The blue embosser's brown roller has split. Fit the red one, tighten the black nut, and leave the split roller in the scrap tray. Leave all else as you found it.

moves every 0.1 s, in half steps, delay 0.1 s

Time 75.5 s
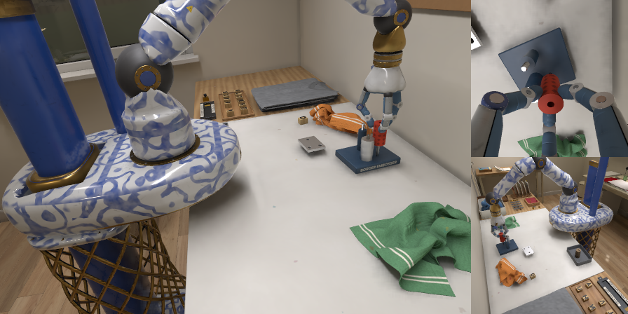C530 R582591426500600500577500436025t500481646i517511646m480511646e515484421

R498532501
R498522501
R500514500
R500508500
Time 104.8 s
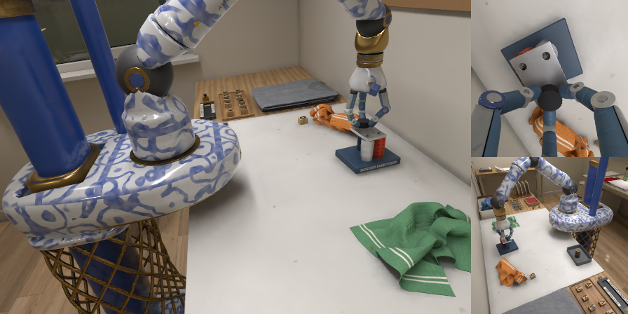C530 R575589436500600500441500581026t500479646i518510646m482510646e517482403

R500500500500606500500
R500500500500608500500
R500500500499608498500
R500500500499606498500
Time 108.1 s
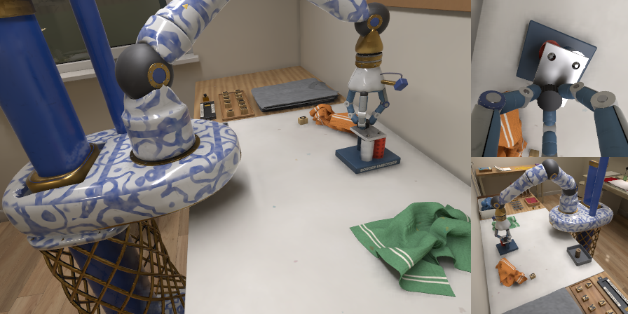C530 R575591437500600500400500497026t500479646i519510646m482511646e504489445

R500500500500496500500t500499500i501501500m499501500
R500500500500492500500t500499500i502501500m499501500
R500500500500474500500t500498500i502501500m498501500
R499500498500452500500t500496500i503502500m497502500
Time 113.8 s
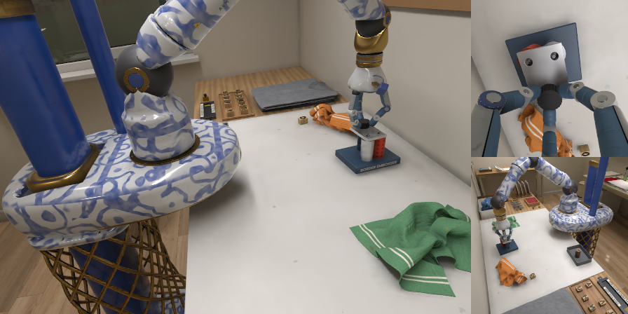C530 R575589436500600500426500568026t500479646i519510646m482510646e518483401

R500500500499608498500
R500500500500608500500
R500500500500608500500
R500500500499608498500
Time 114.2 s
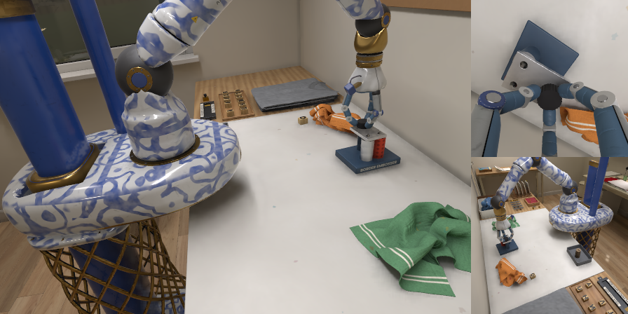C530 R575590436500600500496500600026t500479646i519510646m482510646e515481408

R500500500499606498500
R500500500500606500500
R500500500500608500500
R500500500499608498500
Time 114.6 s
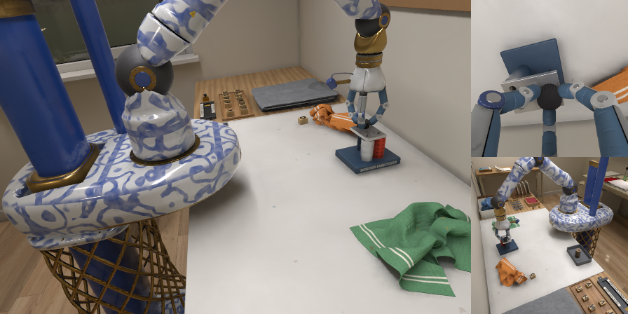C530 R575590437500600500575500566026t500479646i518510646m482510646e514480414

R500500500499608498500
R500500500499608498500
R499500498499608498500
R499500498499608498500
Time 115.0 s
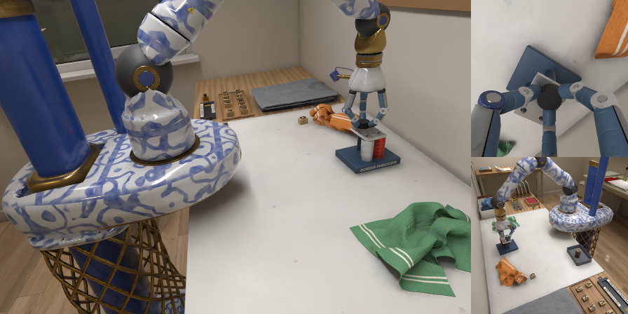C530 R575590437500600500600500503026t500479646i518510646m482510646e511480421

R500500500500606500500
R500500500499608498500
R499500498499608498500
R499500498499608498500
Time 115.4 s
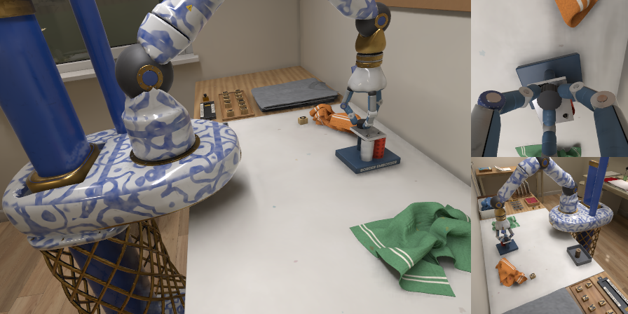C530 R575590437500600500573500431026t500479646i518510646m482510646e510481427

R500500500499606498500
R500500500499608498500
R500500500499608498500
R499500498499608498500
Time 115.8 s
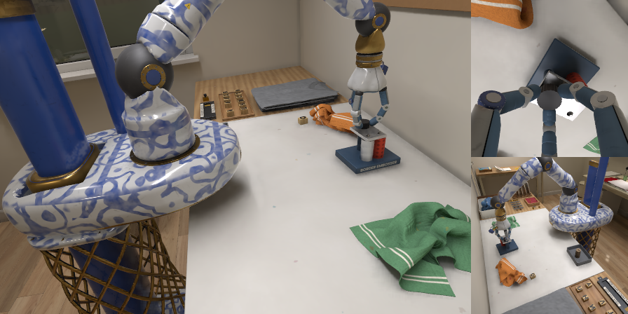C530 R575590437499600500502500400026t500479646i518510646m482510646e508483434

R500500500499606498500
R500500500501608497500
R500500500499608498500
R500500500499606498500
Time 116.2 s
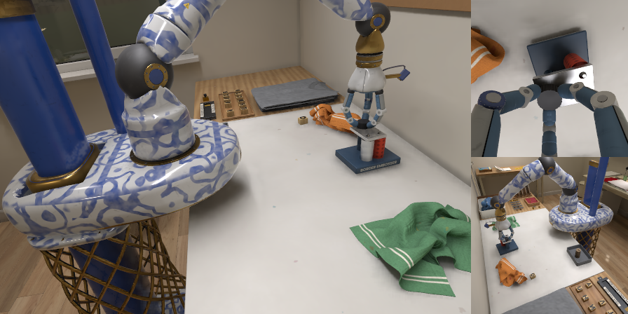C530 R575590437500600501431500428026t500479646i518510646m482510646e506486440

R500500500499604498500
R500500500499586498500
R500500500499562498500
R500500500499534498500
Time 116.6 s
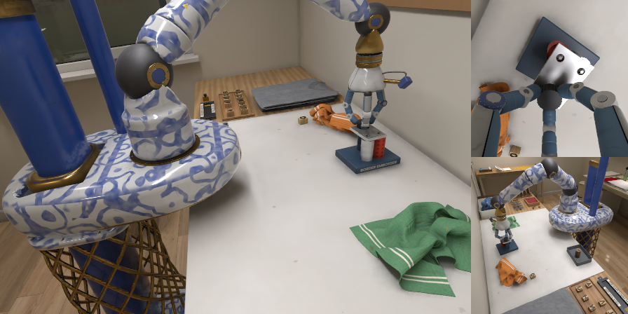C530 R575591437500600500401500487026t500479646i518510646m482510646e504488444

hold
hold
R500500500500498500500t500509496i488495495m511493495
R500500500500496500500t500503499i496498499m504497499
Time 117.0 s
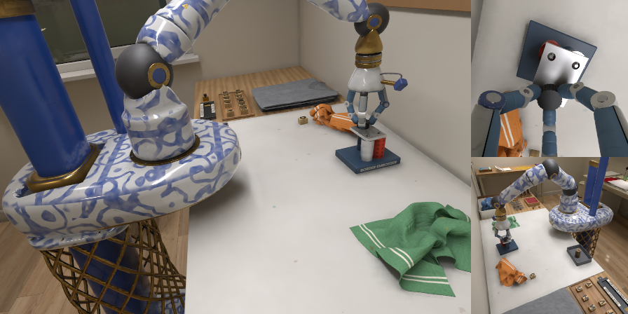C530 R575591437500600500400500497026t500479646i518510646m482510646e504489445

R500500500500494500500t500499500i501500500m499500500
R500500500500490500500t500499500i501500500m499501500
R500500500500474500500t500498500i502501500m499501500
R499500498499454503500t500498500m498501500
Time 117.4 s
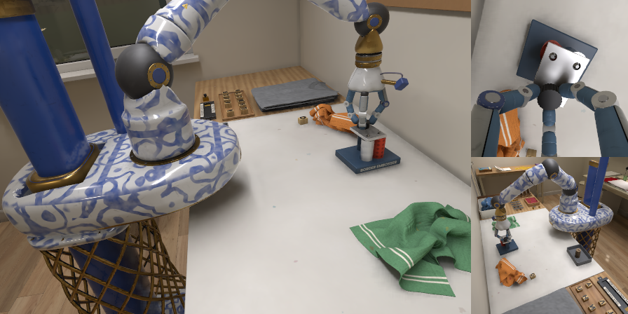C530 R575591437500600500400500490030t500477646i520511647m480511646e504488444

R499500498499426503500t500496500i503501500m497502500
R500500500501404502500t500498500
R502500499501394502500t500498500i502501500
R502500499501392502500t500499500i502501500m499501500
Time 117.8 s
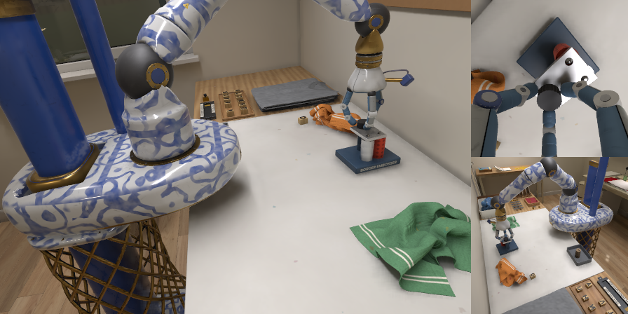C530 R575591437499600500429500430036t500474646i523512647m477513646e506486439

R500498500501394502500i501501500m499501500
R500498500501392502500t500499500i501501500m499501500
R500500500500392500500
R500500500500392500500
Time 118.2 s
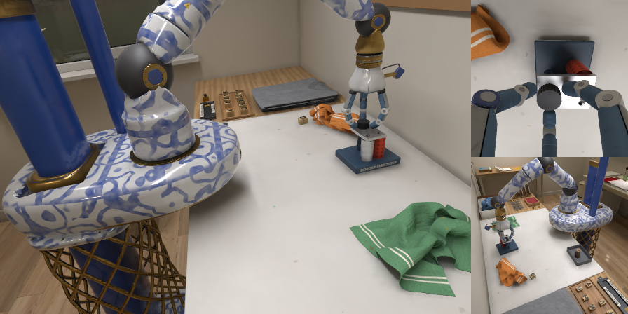C530 R575590437500600500490500401038t500473646i524513647m476514646e508483433

R498500501501392502500
R499498498499392503500
R501498497499392503500
R500500500501392502500
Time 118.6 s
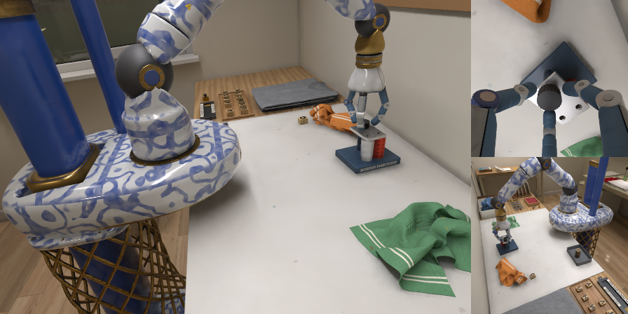C530 R575590436500600499564499423039t500473646i524514647m476514646e510481426

R500500500501394502500
R500500500501392502500
R500500500501392502500
R500498500501392502500
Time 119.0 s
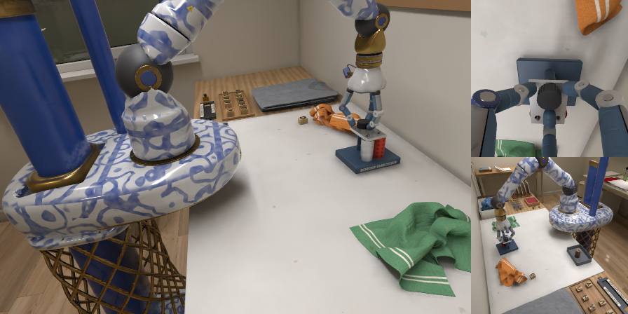C530 R575590437500600500600500501039t500473646i524514647m476514646e512480419

R500498500501392502500
R500500500501392502500
R500500500501394502500
R500500500500392500500
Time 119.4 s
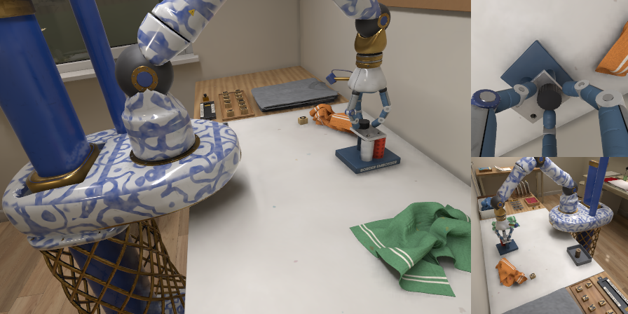C530 R575590437500600500576500565039t500473646i524514647m476514646e514480413

R500500500500392500500
R500500500501392502500e507504477
R500500500501392502500
R498500501500392500500
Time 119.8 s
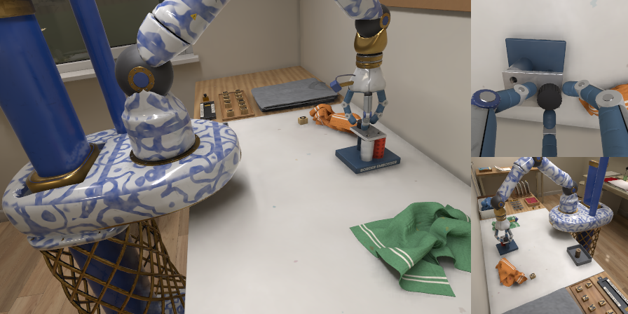C530 R575590436500600500508500600039t500473646i524514647m476514646e516481407

R499500498500392500500
R500498500501392502500
R500498500501392502500
R500500500500392500500
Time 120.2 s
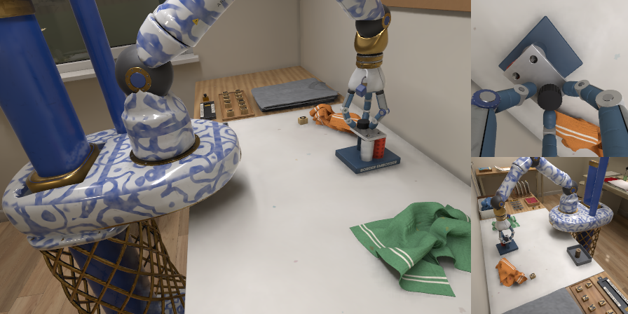C530 R575590437500600501434500575039t500473646i524514647m476514646e518483401

R500500500500392500500
R500500500500392500500
R498500501501392502500
R500500500500396500500
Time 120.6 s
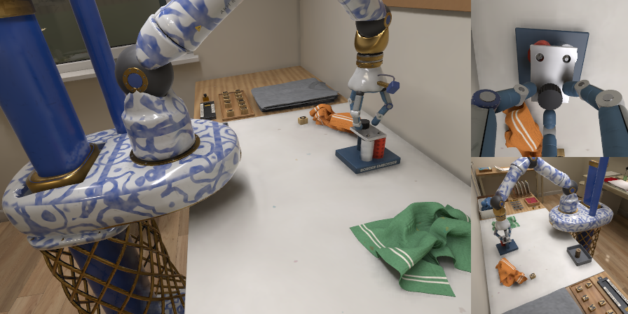C530 R575590436500600500400500496039t500473646i524514647m476514646e520486395

R500498500500414500500
R500498500500438500500
R500500500500466500500
hold
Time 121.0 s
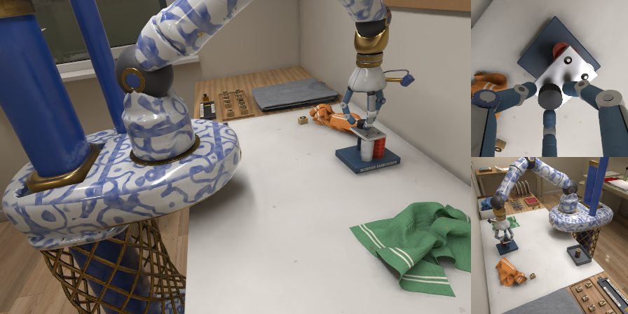C530 R576589436500600500412500452039t500473646i524514647m476514646e521488391

hold
hold
Rt500504500i495498500m504498500
R500498500501502502500
R500498500501504502500i495498500m504498500
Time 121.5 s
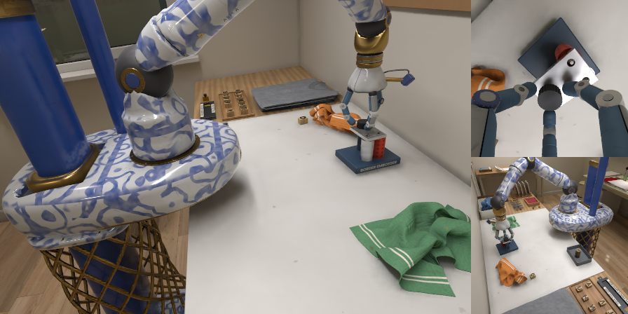C530 R576590436500600500413500450036t500474646i522513647m477513646e521488391

R500500500500504500500t500504501i495497500m504498500
R500500500499508498500t500504501i499499500m504498500
R500500500500514500500t500504500m499500500
R500500500500530500500t500504498i493496497m505496498
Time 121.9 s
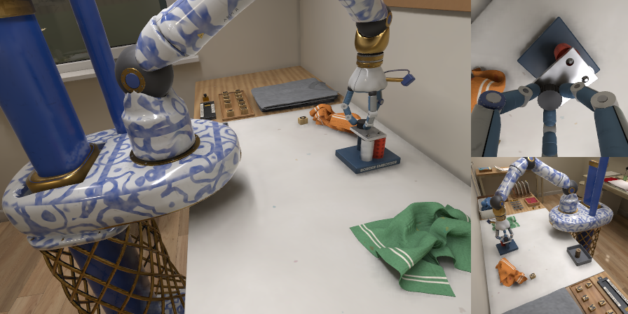C530 R576589436500600500411500455029t500478647i520511647m480512647e521488392

R500500500500548500500t500510495i483491492m514491493
R498500501500576500500t500516491i476487486m523487487
R498500501499596498500t500517491i475488485m523487486
R500500500499606498500i475489486m521487487
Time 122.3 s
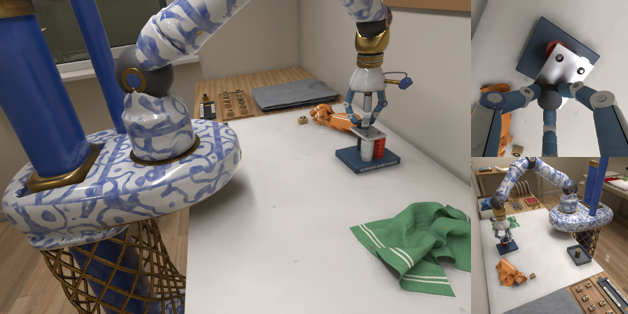C530 R575590436500600500400500496025t500480646i519509646m482511646e520486395

R500498500499608498500i475490486
R500498500500608500500
R500498500500608500500
R500498500499608498500
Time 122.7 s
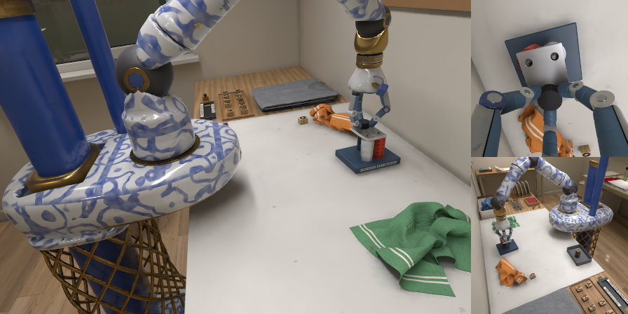C530 R575590436500600500434500575025t500480646i519509646m483511646e518483401

R501500502499608498500
R501500502499608498500i475491486
R501498502499608498500
R501500502500608500500
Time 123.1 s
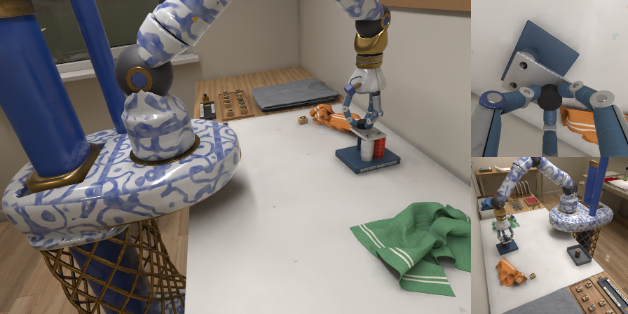C530 R575590436500600500507500600025t500480646i519509646m483511646e515481408

R500500500500608500500
R500500500499608498500i474492487m520487488
R501500502499608498500
R501500502499608498500
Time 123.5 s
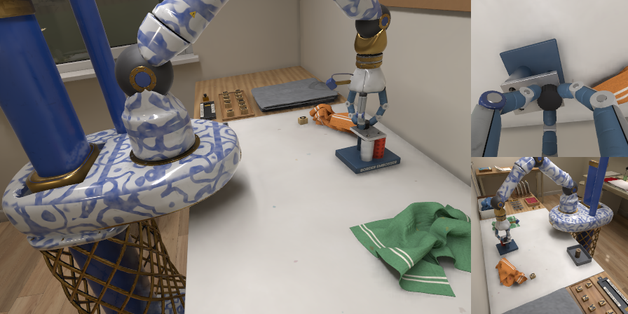C530 R575590437500600500569500573025t500480646i518509646m482510646e514480415

R502500499499608498500
R502500499499608498500
R502500499499608498500
R500500500499608498500
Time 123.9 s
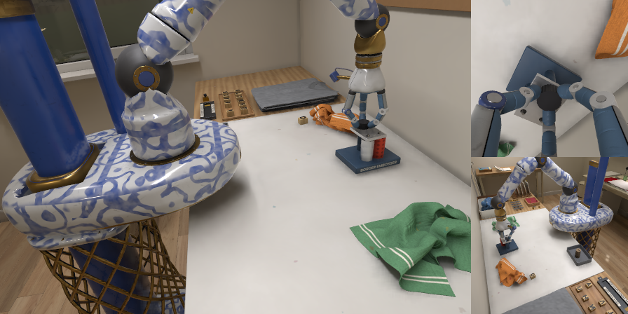C530 R575590437500600500600500502025t500480646i518510646m481510646e512480421

R500500500499608498500
R500500500499608498500
R500500500499608498500i476491487m523488487
R500500500501608497500
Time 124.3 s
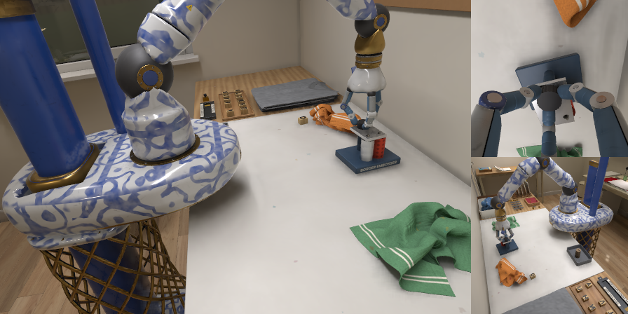C530 R575591437500600500572500430025t500480646i517510646m481510646e510482428

R499500498501608497500
R500500500499608498500
R500500500500604500500
R500500500500578500500
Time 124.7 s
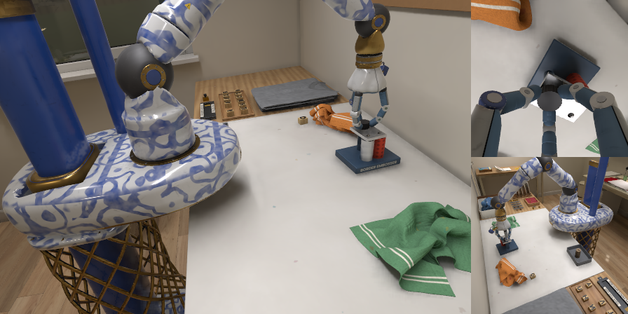C530 R575591437500600500501500400025t500480645i517511646m481511646e508483434

R500500500499552498500
R498498501499540498500t500510496i482495492m516491492
R498498501499536498500t500511495i481494491m517490491
R500500500500536500500t500513494i478493489m519488489
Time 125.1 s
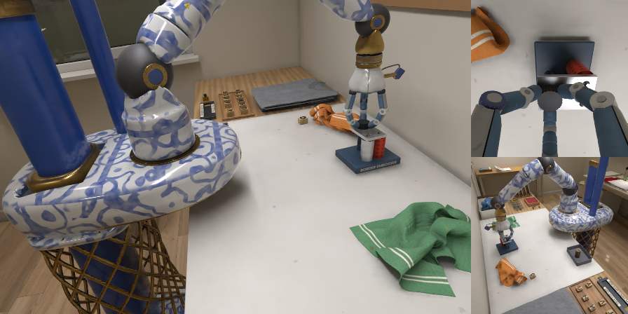C530 R575591437500600500462500407025t500480645i518510647m482512646e507484437

R500500500500538500500t500515493i475493487m520486487
R500500500500538500500i473493486m521485487
R500500500501538497500
R500498500501538497500m520484487
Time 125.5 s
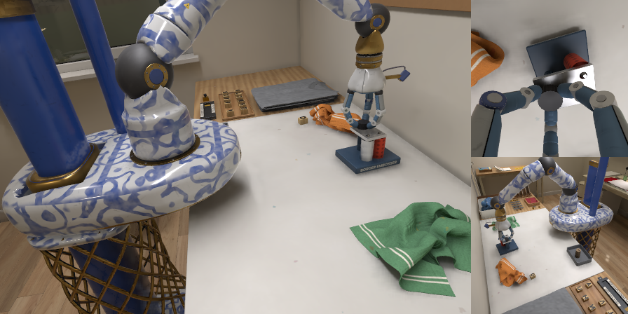C530 R575591437500600500439500421025t500481645i519509646m483513646e506485439

R500498500500536500500
R500500500500526500500
R500500500500518500500i472496486m518482487
R498498501500514500500
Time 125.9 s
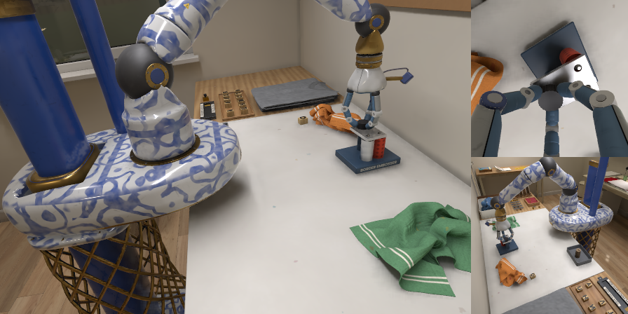C530 R575591437500600500423500436025t500481645i519508646m484514646e506486440

R498498501500514500500i471497486m517480487
R498498501500514500500
R500500500500514500500
R500500500500514500500i470498486m516479487
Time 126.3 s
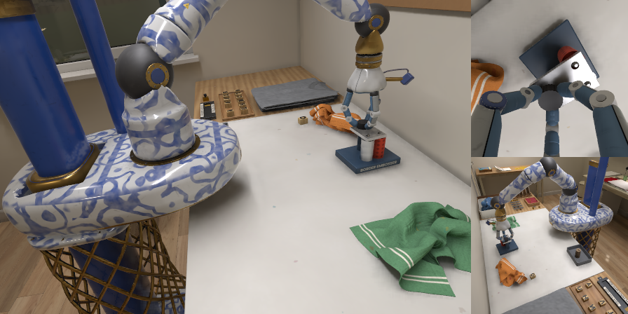C530 R575591437500600500418500443025t500481645i519508646m484514646e506487441

R500500500500498500500
hold
hold
Rt501515493i471497485m516478487
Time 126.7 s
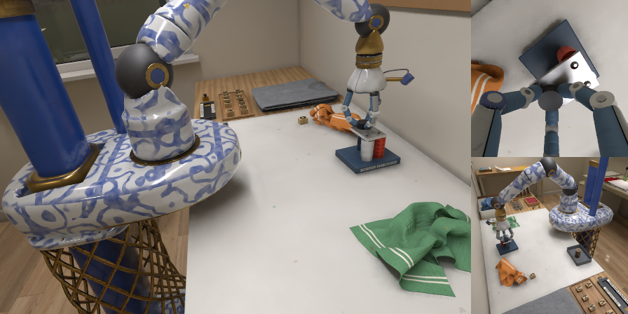C530 R575591437500600500418500443025t500481645i518511646m484513646e506487441

hold
Rt501511495i479494490m515486491
Rt500504499i492499498m505494498
R498500501500500500500t500499500i501500500m500501500
Rt500499500i501501500m499500500
R500500500500498500500t500498499i501501499m498500499
R500498500t500498500m497500500
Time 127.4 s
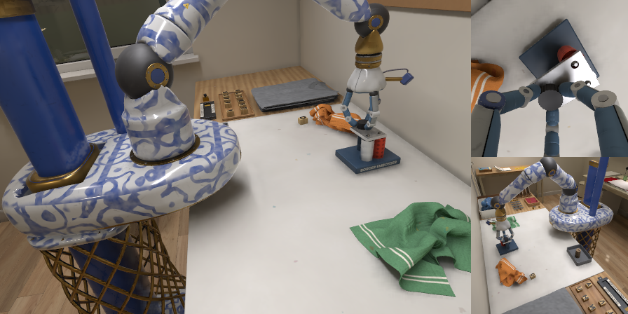C530 R575591437500600500419500442029t500478646i521511647m483515646e506486441

R500494500t500494500i504504499m494502500
R500482500t500488501i510507500m489504501
R500468500t500484501i515509500m485506501
R495442497501494497500t500485500i513508500m486506500
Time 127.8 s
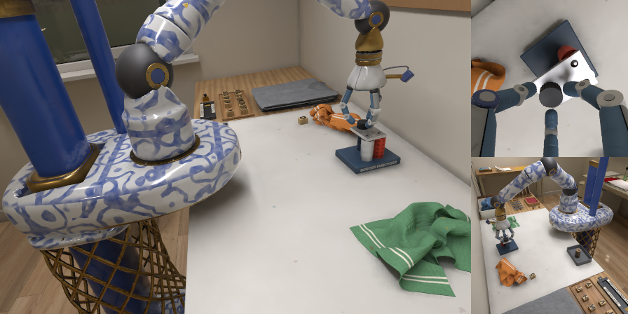C530 R575587437500600500419500442050t500467646i529517647m473518647e505485441

R488420495501482496500t500490500i508505500m490504500
R474406492501460491500
R463406489501440485500
R451420486500424479500
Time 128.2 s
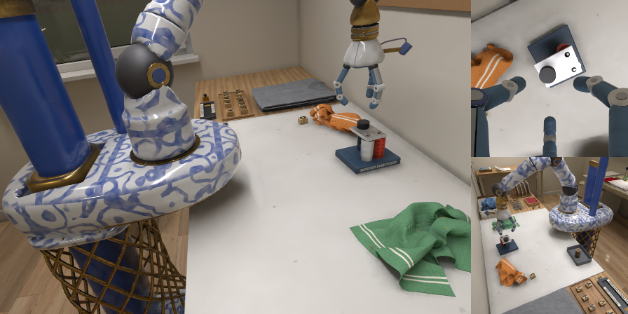C530 R570569436508600502438507422069t500458646i537522647m464521646e493470434

R446440484496416476500
R444466483491412473500
R444488483487412473500
R446498484485418473500
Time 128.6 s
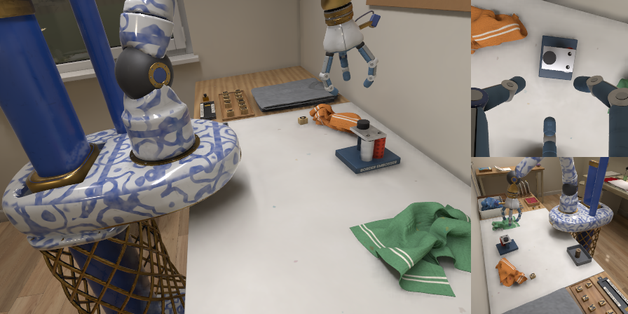C530 R559561432525596508498508400069t500457646i537522647m463522646e476456420

R451500486483426474500
R463500489486446482500
R477500493490466489500
R491500497496484495500
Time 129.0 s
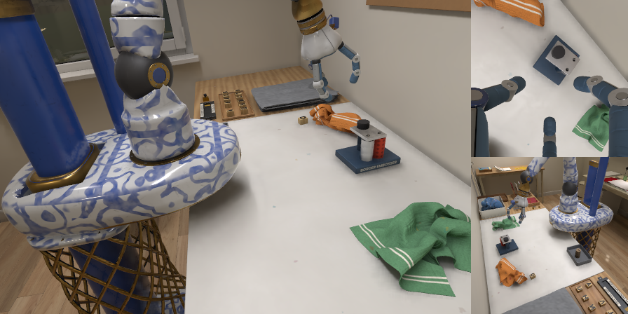C530 R552561430536593511538496408069t500457646i537522647m463522646e468451410

hold
R500500500
hold
hold
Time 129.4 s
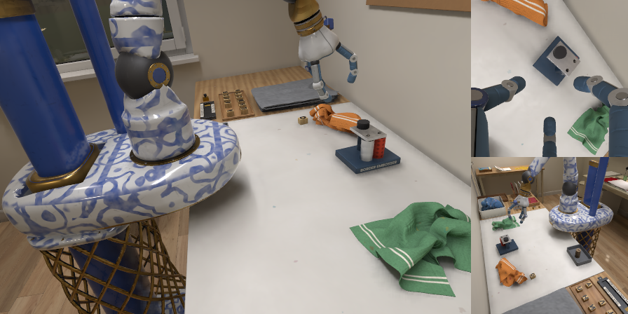C530 R551561430537592512541495409069t500457646i537522647m463522646e467451410

hold
hold
hold
hold
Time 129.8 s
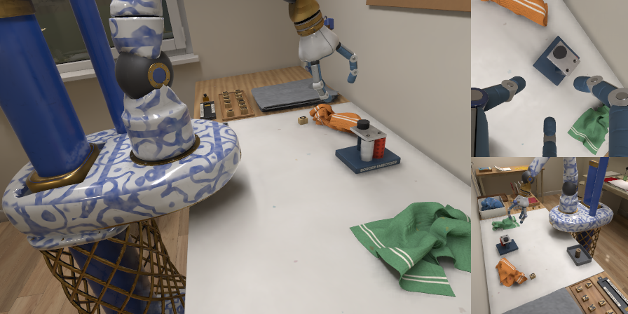C530 R551561430537592512540495409069t500457646i537522647m463522646e467451410

hold
hold
hold
hold
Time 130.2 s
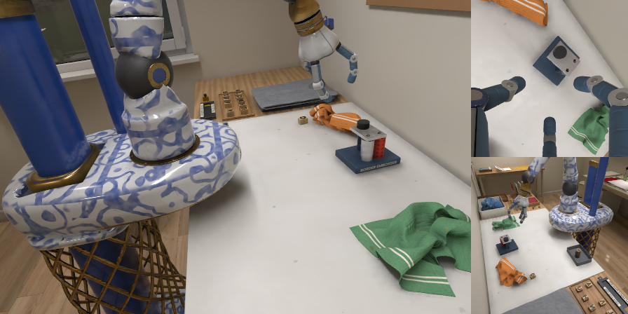C530 R551561430537592512540495409069t500457646i537522647m463522646e467451410

done
